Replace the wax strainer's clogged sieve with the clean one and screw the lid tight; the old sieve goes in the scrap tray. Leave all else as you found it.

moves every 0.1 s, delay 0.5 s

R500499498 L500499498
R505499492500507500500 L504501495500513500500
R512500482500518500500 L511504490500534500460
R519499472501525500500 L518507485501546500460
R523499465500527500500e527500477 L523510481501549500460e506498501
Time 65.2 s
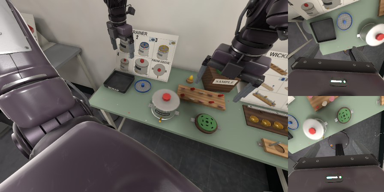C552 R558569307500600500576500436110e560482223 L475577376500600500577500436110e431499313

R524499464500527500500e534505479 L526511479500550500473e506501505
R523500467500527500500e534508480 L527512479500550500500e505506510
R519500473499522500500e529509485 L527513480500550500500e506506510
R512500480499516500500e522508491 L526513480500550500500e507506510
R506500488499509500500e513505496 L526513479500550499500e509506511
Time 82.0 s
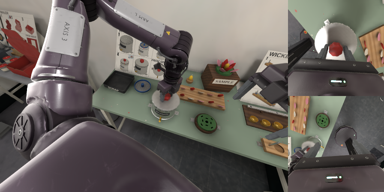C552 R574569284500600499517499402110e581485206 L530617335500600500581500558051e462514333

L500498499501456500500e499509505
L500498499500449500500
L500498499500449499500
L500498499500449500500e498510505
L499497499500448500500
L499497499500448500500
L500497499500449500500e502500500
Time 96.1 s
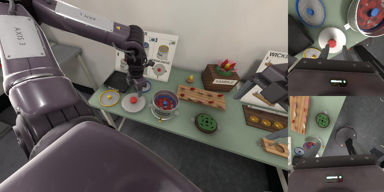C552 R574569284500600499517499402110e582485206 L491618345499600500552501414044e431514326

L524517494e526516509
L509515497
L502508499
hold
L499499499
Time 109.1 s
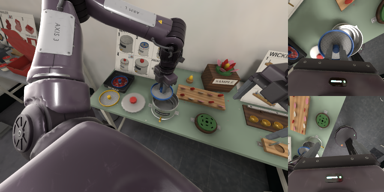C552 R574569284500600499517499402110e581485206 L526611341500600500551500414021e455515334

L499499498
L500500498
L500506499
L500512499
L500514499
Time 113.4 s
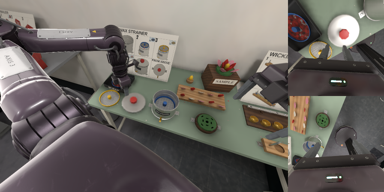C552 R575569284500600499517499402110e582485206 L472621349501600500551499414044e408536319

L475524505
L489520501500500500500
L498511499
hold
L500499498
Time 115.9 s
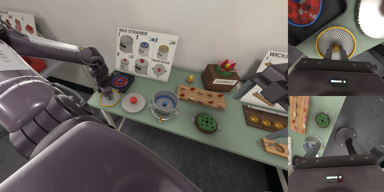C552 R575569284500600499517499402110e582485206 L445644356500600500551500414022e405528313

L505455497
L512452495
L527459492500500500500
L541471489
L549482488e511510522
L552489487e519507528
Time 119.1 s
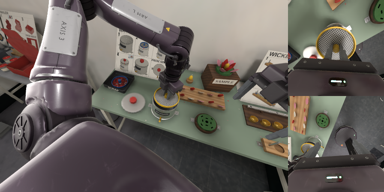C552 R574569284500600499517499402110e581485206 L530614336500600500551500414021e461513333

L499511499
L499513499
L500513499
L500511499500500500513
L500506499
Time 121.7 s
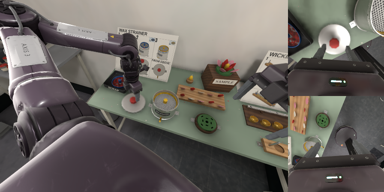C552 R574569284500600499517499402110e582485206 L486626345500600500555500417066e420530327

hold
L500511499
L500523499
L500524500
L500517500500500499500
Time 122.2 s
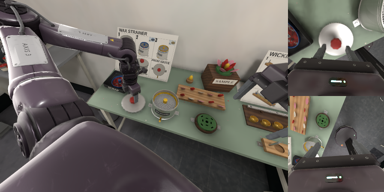C552 R574569284500600499517499402110e581485206 L484629346500600500555500417066e419529327

L500509499
L500502498
hold
L500498498500500500466
L500499499
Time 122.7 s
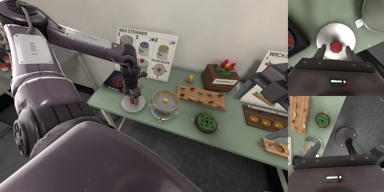C552 R574569284500600499517499402110e581485206 L484637346499600500555501417066e423530330

hold
hold
hold
hold
hold
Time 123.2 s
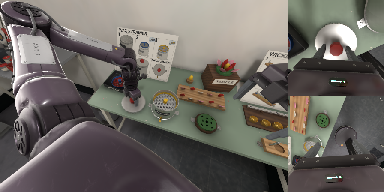C552 R574569284500600499517499402110e581485206 L484640346500600500555500417066e423531330

hold
hold
hold
hold
hold
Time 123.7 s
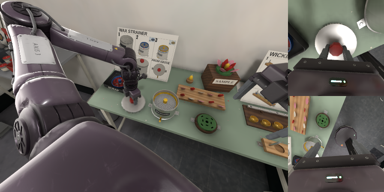C552 R574569284500600499517499402110e581485206 L484640346500600500555500417043e423531330

L500498498
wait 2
L500486498500498500500
L500472498500497500500
L500461498500497500500
L501455498500497500500e496486491
L508453498500496501500e506473493
L518456499500496501500e518464496
L531467498500497500500e532464501
L543478498500497500500e542470507
L548487497500497500500
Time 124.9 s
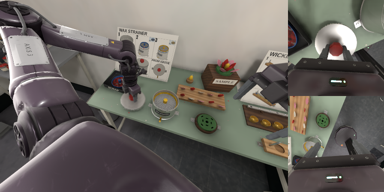C552 R574569284500600499517499402110e581485205 L484630346500600500558500419043e419530327

L550492497500497500500
L550494497500497499500e547494510
L549495496500497499500e543503512
L542496496501497499500e537507510
L535496497501497499500e531505506
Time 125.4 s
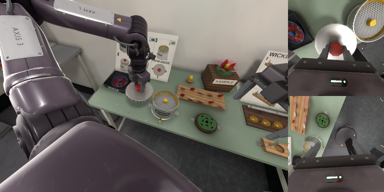C552 R575569284500600499517499402110e582485206 L497610346500600500563500423043e431514326

L526496498e524505504
L517497498e517507505
L508498499e509506504
hold
hold
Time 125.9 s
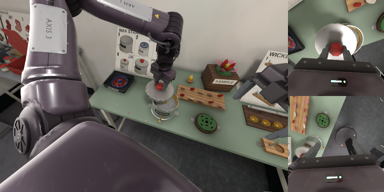C552 R574569284500600499517499402110e581485206 L523608344499600500568500427043e454511331

hold
hold
L497500489500496500500
L495502480500493500500
L494506479500492500500
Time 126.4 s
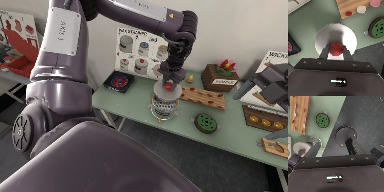C552 R574569284500600499517499402110e581485206 L532607344500600500569500428043e461513333

L495510481500491500500
L497514488500491500500
L499514495500492500500
L499510499
L500506499500499500500
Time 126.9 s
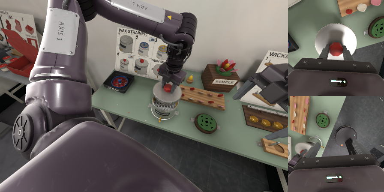C552 R574569284499600499517499402110e581485206 L531607341500600500572500430043e459514333

L500505498
L499505498
hold
hold
L499501499500521500500
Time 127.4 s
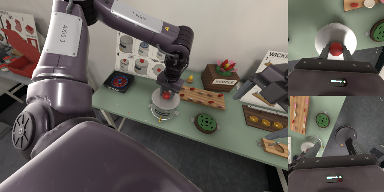C552 R574569284500600499517499402110e581485206 L529615335500600500582500442043e460517335

L499501499500543500500
L499501499500551500500e505494496
L499501499500552500500
L499501499500552500500e505496497
L499501499500551500500e503502501
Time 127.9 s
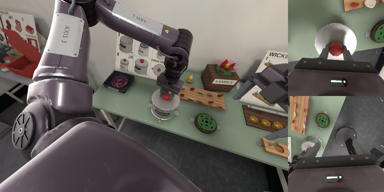C552 R574569284500600499517499402110e581485206 L529616335500600500582500442043e460517336

L499501499500551500500
L499501499500551500500e503502501
L499501499500552500500e502504502
L499501499500552500500e503501500
L499501499500551500500e502503501
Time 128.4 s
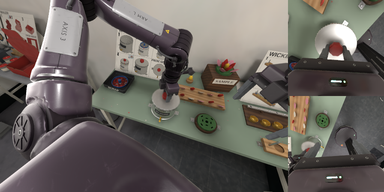C552 R574569284500600499517499402110e581485206 L529616336500600500505500400043e462513333

L499501499500551500500
L499501499500551500500e503501501
L499501499501551500500e502503502
L499501499500551500500
L499501499500552500500e502502501
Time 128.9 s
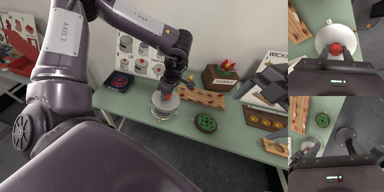C552 R574569284500600499517499402110e581485206 L529616335500600500420500440043e462514333

L499501499500552500500
L499501499500551500500e502500500
L499501499500551500500e501504502
L499501499500551500500
L499501499500551500500e501503502
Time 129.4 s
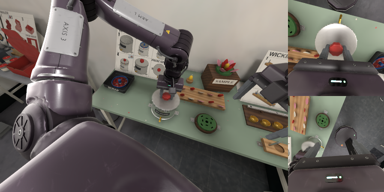C552 R574569284500600499517499402110e581485206 L529616335500600500405500531043e462513333

L499501499500551500500
L499501499500551500500e502500500
L499501499500551500500e501504503
L499501499500551500500
L499501499500547500510e503500500
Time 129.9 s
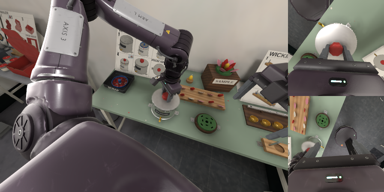C552 R574569284499600499517499402110e581485206 L529616336500600500464500593043e462513333

L499501499500529500500
L499501499500510500500
hold
hold
hold
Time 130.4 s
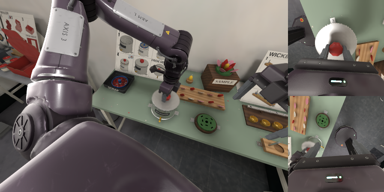C552 R574569284500600499517499402110e581485206 L529617336500600500557500582043e462513333

L500499498500496500500
L500499498500478500500
L500499499500459500500e499510505
L500499499500450500500
L499500499500448500500
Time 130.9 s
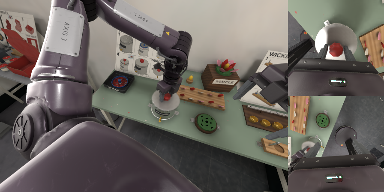C552 R574569284500600499517499402110e581485206 L529618335500600500582500557053e462513333

L499499499500448500500e499510505
L500499499500449500500
L500499499500449500500e500510505
L500500499500448500500e502504502
L499499499501448500500
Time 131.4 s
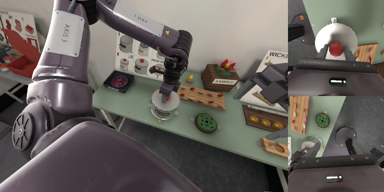C552 R574569284500600499517499402110e581485206 L529617335500600500543500590053e461516335

L499499498500448501500
L500499498500448500500e503500500
L500500499500449500500
L500499499500449500500
L500499499500448500500e503499499
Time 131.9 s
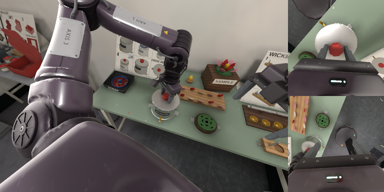C552 R574569284500600499517499402110e581485206 L529618335500600500449501586053e460520337

L500499499500448500500
L500499498500449500500
L499500498500449501500e504497499
L499500499500448501500
L500499499500448500500
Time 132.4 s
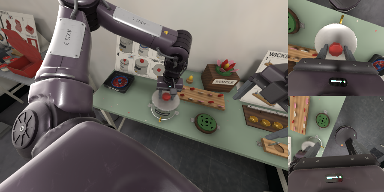C552 R574569284500600499517499402110e581485206 L529618335500600500401500515053e460521337

L500499499500452500500e502498499
L499499499500470500500
hold
hold
L500499499500500500479
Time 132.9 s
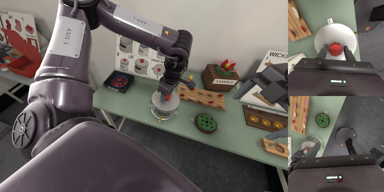C552 R574569284500600499517499402110e581485206 L529617335500600500440500420053e460520337

hold
hold
hold
hold
hold
